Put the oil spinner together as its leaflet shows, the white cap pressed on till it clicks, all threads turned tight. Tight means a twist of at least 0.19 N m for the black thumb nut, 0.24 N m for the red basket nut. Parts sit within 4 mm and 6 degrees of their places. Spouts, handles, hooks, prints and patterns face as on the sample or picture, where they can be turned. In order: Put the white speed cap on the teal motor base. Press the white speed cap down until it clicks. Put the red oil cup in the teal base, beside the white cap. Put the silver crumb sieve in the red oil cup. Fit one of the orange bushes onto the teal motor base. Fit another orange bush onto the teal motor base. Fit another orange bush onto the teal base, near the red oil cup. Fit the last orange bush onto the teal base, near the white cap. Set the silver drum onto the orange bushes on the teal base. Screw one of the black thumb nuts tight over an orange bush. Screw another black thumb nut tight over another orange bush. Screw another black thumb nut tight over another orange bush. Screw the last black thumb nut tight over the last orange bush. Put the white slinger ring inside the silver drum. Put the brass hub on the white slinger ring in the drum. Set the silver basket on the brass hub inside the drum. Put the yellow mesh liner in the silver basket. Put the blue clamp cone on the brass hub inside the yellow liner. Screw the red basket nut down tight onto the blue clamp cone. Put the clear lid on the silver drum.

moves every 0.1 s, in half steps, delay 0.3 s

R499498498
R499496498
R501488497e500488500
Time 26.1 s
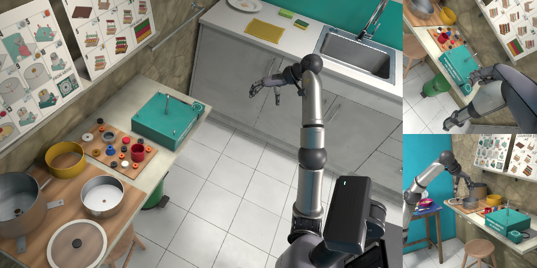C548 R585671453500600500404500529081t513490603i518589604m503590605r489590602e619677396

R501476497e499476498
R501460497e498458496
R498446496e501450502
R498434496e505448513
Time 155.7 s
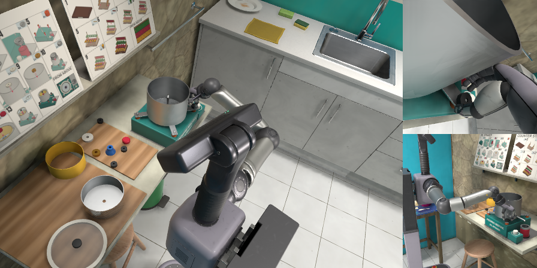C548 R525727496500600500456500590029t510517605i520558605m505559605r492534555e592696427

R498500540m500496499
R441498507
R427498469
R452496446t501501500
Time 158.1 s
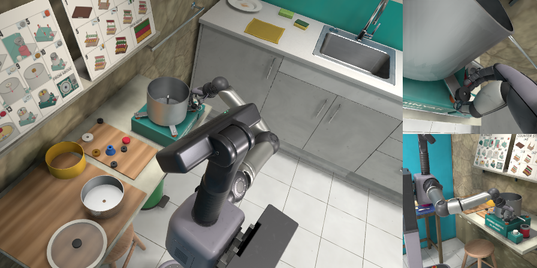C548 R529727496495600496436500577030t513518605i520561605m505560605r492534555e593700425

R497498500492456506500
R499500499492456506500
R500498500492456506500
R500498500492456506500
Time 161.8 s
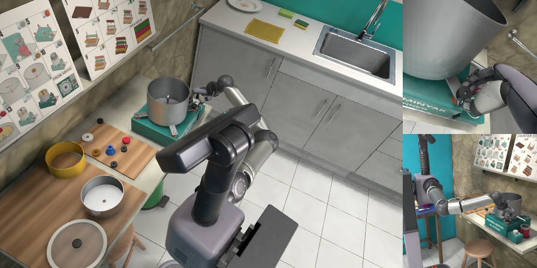C548 R529727496485598486431500572018t511524604i520553605m505555605r492536547e592699426

R500498500500552500500
R500498500500552500500
R500498500500552500500t510529487
R500498500500550500500
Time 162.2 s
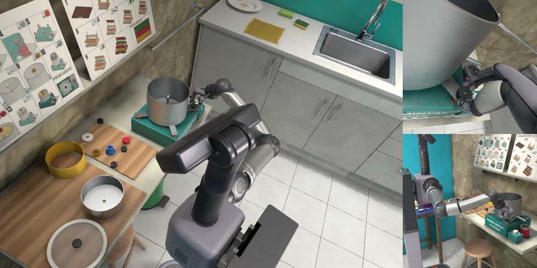C548 R529727496482598490450500587017t511524604i521553605m505555605r492536547e594702424

R500498500500538500500
hold
hold
Rt513529487i497487495
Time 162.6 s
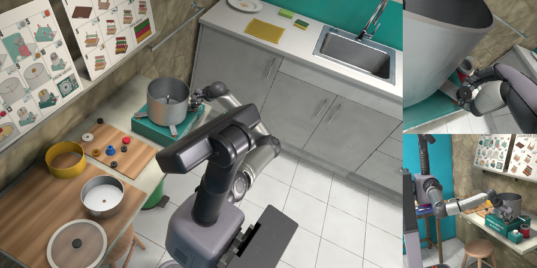C548 R529727496480598495475500597017t509524604i521553605m505555605r492536547e595702423

hold
hold
Rt507515496i498493498m500492497
Rt499500500i499500500m500499500
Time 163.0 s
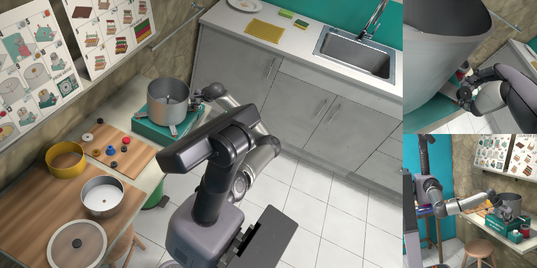C548 R529727496480598497485500599017t509525604i521553605m505555605r492536547e595702423

Rt500499500i500502500m500501500
R500498500t500498500i500503500m500503500
Rt501498500i500504500m500504500
Rt502496500i500505500m500505500r500499502
Rt503496500i499504500r500499504
Rt503498500r500498506
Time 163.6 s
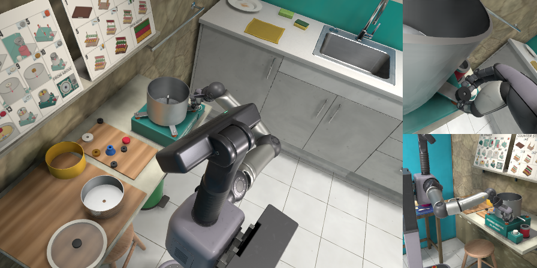C548 R529727496480598497485500599021t508521604i521555605m505555605r492536547e595702423

Rr500499505
Rr500499504
Rt501500500r500500503
hold
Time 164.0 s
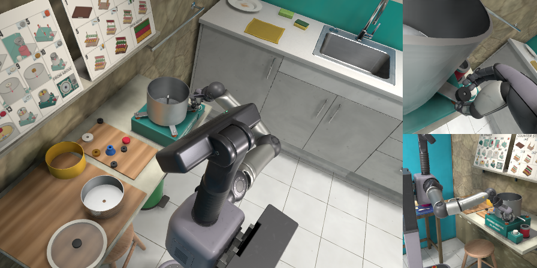C548 R529727496480598497485500599030t511518604i521560605m505561605r492534551e595702423

R499498499500494500500
R499498499500482500500
R499498499500468500500
R499498499500460500500
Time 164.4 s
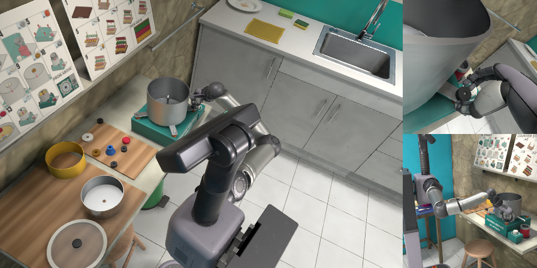C548 R529727496480598497485500599030t512518604i520560605m505561605r492534555e595702423

R497498500501454499500
R497498500500454500500
R499498501500452500500
R500498500501452501500
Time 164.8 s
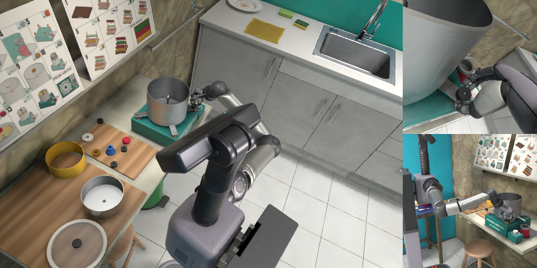C548 R529727496481598494469500595030t512518604i520560605m505561605r492534555e595702423

R499498499501452501500
R499498499501452501500
R497500500500452500500
R497500500501452499500
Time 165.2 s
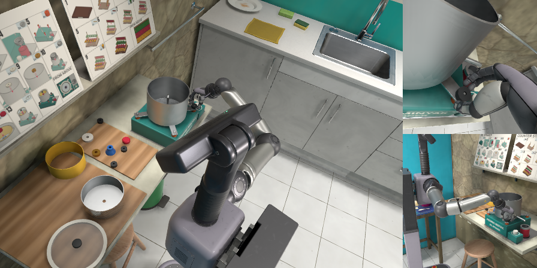C548 R529727496483598489446500584030t512518604i520560605m505561605r492534555e594701424

R497500500501454499500
R497498497501454499500
R497498497500452500500
R499498499500452500500
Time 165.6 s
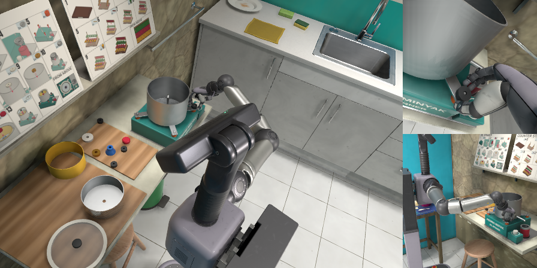C548 R529727496486598486428500569030t512518604i520560605m505561605r492534555e592698426

R499498499500454500500
R499498499500456500500
R499496499500464500500
hold
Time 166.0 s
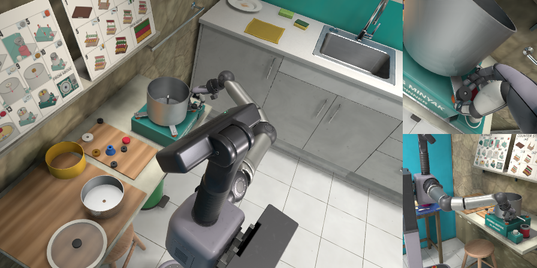C548 R529727496490598483413500549030t512518604i520560605m505561605r492534555e588693429

hold
hold
hold
hold
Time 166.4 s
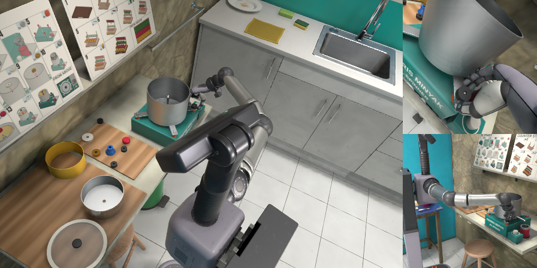C548 R529727496494598481404500529030t512518604i520560605m505561605r492534555e583687432

Rt500504500i500495500m500495500
hold
Rt500504500i500495500m500495500
Rt500504500i499495500m500494500
Rt500499500i499495500m500494500
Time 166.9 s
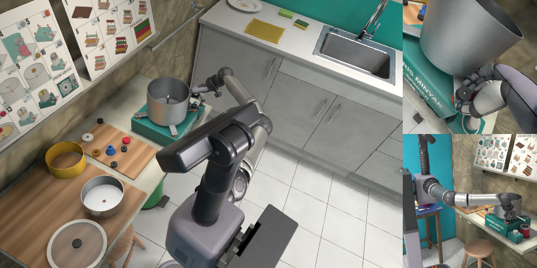C548 R529727496494598481404500528026t512519604i520558605m505559606r492534555e583686433

Rt500504499i499497499m500497499
Rt502517495i499493497m500493496r500500498
Rt503528490i498488496m499489494
R500498497500508500500t503530488i498486495m499487493r500500497
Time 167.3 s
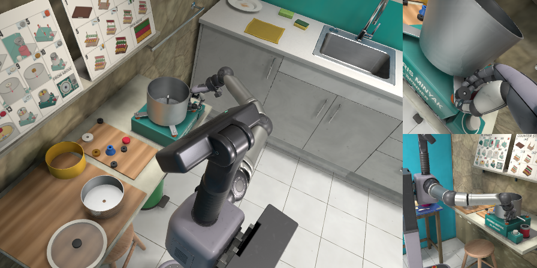C548 R529727496494598481404500528021t512520604i520554606m505554606r492534555e583686433

R500498497500524500500i498485495m499485493
R499498499500540500500r500500498
R500498500501548501500r500500498
R501498499501552501500t505529488r500500498
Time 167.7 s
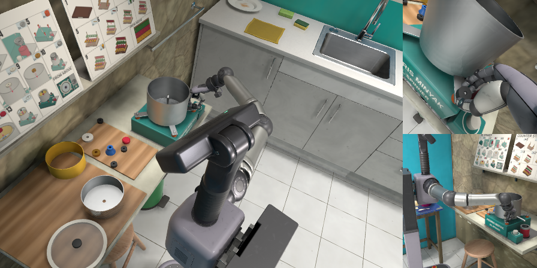C548 R529727496494598481405500530018t512524604i520553605m505554605r492534553e583687432

R501498499501554501500t505526490i497488495m500486494r500500498
R500498500500546500500t507527489i496487495m500485494r500500498
R500498500500530500500t509528488i496486494m500484493r500501498
hold
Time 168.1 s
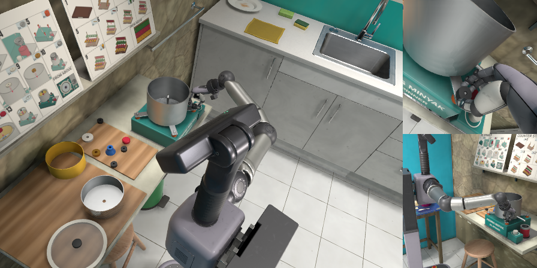C548 R529727496489598483415500553017t509524604i521553605m505554605r492534550e589693429

Rt512528488r500501499
hold
hold
R499500499500516500500t511528488i498484494r500501499
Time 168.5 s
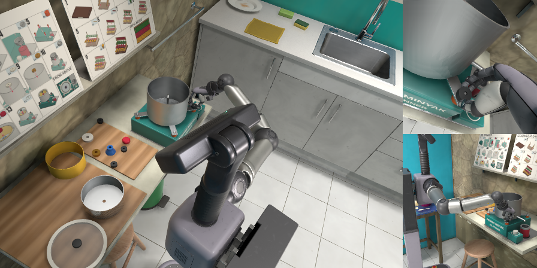C548 R529727496487598485425500566017t507524603i520553605m506554605r492535548e591698427

R499500499500532500500e507526490
R500500497500544500500
R499498496500550500500
R499498496500552500500t513528488
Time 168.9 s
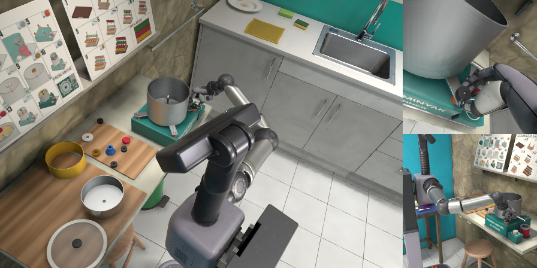C548 R529727496486598485426500567017t508524604i520553605m506554605r492535548e592698426

R500498497500552500500
R500498497500552500500t517528488m498484492
R500498497500552500500
R499498496500552500500
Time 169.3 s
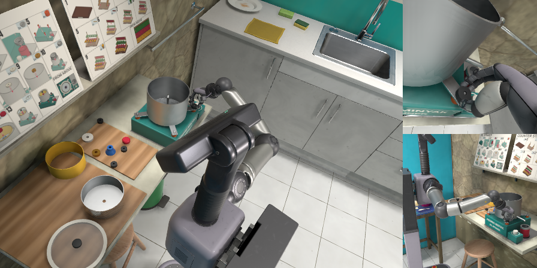C548 R529727496483598489447500585015t506526603i522552605m506554605r492536547e593702424

R497498497501550501500t519528488i495485494
R497498497501538501500t520528487
hold
hold
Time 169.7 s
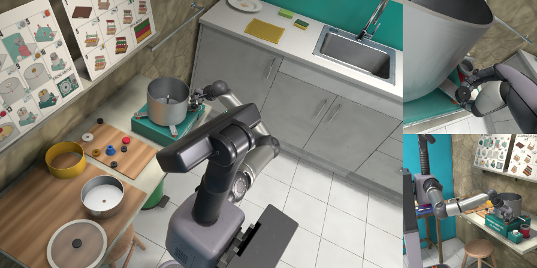C548 R529727496481598494472500596014t505526603i522552605m506554605r492536547e594703423

Rt520528487i496483493m499486493
hold
hold
Rt511514496i497491497m499493497
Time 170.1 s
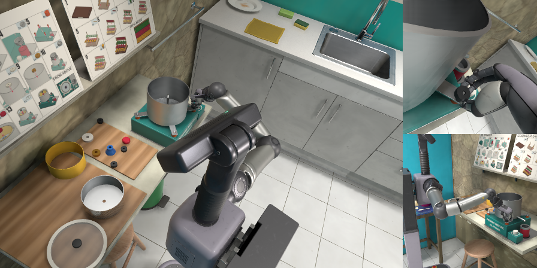C548 R530727496480598498484499599014t506526603i522553605m505552605r492536547e595703423

R494496497t499500500i499500500m500501500
R494494497t500498500i499502500m500502500
R494492497t501497500i499503500m501503500
R496478493499500499500t502496500i500504500m500503500
R498458484499498499500t504492501i500508500m500508500r500499502
R501428467500496497500t506488501i499510500m500512500r500499504
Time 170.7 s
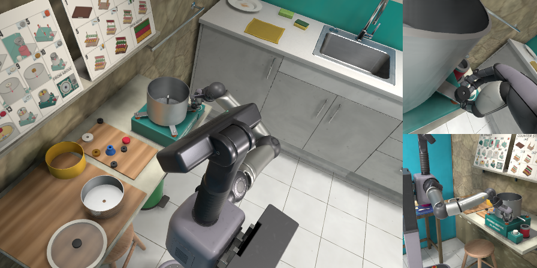C548 R529727496480598498485499599016t504525603i522554606m505553605r492536547e595703423

R503404450500492497500t506491502r500498505
R504388432500488494500t504496501i498504500m500505500r500499505
R503386416500484492500m501500500r500499504
R497400402501482490500t501501500m500499500r500500503
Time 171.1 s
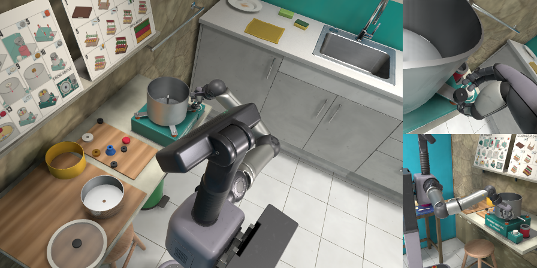C548 R529723495480598497485500599028t507519603i522560606m505559605r492535548e594702423

R491420391503480489500m500499500
R481448382503476486500t501500500
R471474375501472484500
R455504374503468483500
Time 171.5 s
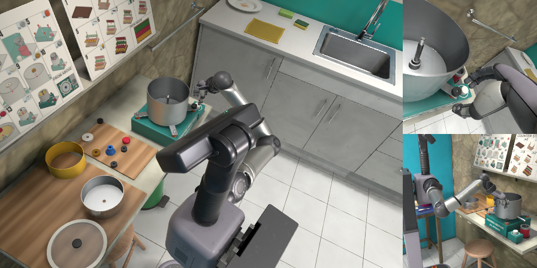C548 R530705483484599496477500597041t512513605i520566606m506566605r492534554e594701424

R440528375503466483500
R423548384504464482500
R409560396505464483500
R399568409505466483500
